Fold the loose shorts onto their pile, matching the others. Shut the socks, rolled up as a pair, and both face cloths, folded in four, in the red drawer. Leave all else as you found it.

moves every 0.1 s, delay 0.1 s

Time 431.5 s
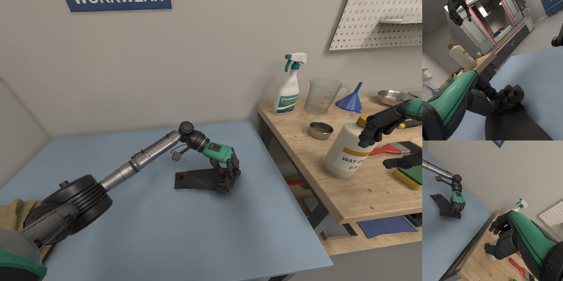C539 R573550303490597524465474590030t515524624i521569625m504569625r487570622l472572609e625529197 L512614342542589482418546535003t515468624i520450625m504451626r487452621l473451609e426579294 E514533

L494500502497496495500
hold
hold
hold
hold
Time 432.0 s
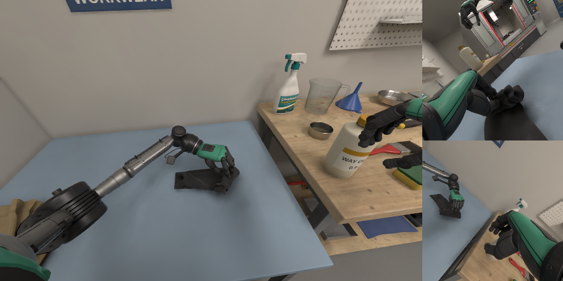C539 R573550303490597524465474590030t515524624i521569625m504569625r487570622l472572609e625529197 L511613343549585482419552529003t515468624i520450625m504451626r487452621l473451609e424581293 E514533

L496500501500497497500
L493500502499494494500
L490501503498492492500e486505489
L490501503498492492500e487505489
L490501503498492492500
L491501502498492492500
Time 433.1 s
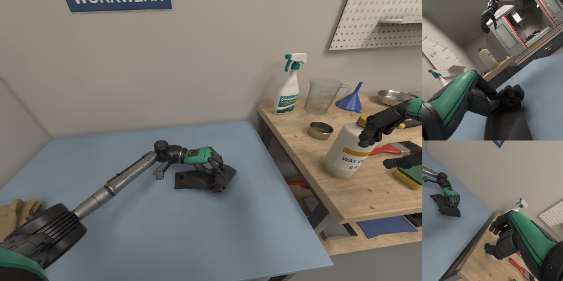C539 R573550303490597524465474590030t515524624i521569625m504569625r487570622l472572609e625529197 L503614346570571493429570507003t514468624i520450625m504451626r487452621l473451609e415587281 E514533

L491504502500494493500
L491506501500494494500
L491507500500495494500
L490508500500495494500
L491508501500495494500
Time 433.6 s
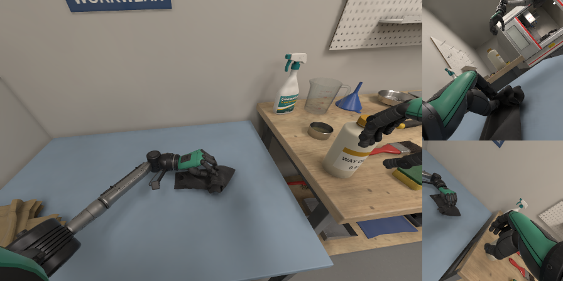C539 R573550303490597524465474590030t515524624i521569625m504569625r487570622l472572609e625529197 L498616346578562500438578501003t514468624i520450625m504451627r487452621l473451609e414591275 E514533

L494506501499496496500
hold
hold
hold
hold
L503499500501503499500
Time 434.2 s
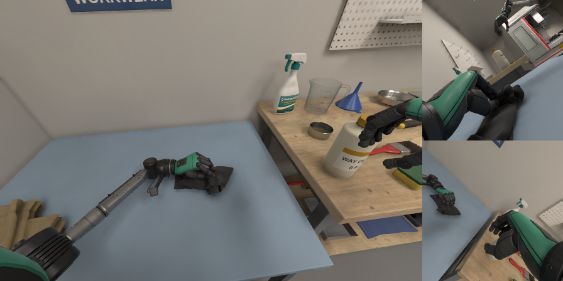C539 R573550303490597524465474590030t515524624i521569625m504569625r487570622l472572609e625529197 L496618347581559503441581498003t514468624i520450625m504451627r487452621l473451609e414592273 E514533

L507498501501506499500
L510498501500507499500
L510500500500507499500
L510502499500506499500
L509502500500505500500
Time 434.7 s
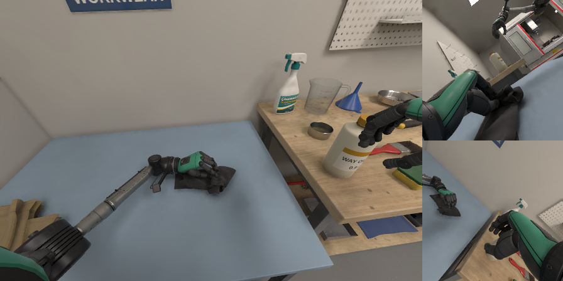C539 R573550303490597524465474590030t515524624i521569625m504569625r487570622l472572609e625529197 L500618347582557495443582504003t514468624i520450625m504451627r487452621l473451609e420592278 E514533

hold
L502500500
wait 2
Lt503479493i499512495m500507496l500499500
Lt502487496i500503498m500499498r500493501l498493501
Lt501499499i501488501m500488499r500487501l498483501
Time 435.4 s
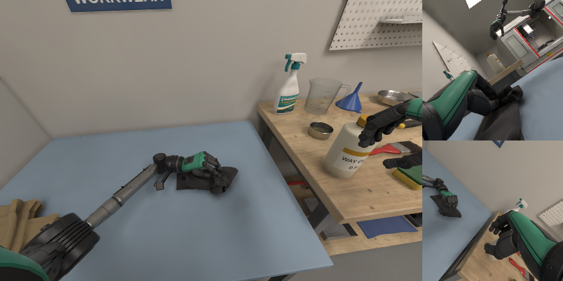C539 R573550303490597524465474590030t515524624i521569625m504569625r487570622l472572609e625529197 L502618347581558493443582506003t514468624i520450626m503451627r487452621l473451609e422591280 E514533

Lt501505500i501485500m501489498r500484500l500483500
Lt501507501i501485499m501486499r501490500l501488500
Lt500507501i500491499r500492499l501494499
Lt500503500i500497499m500495500
Lr500497500l500498499
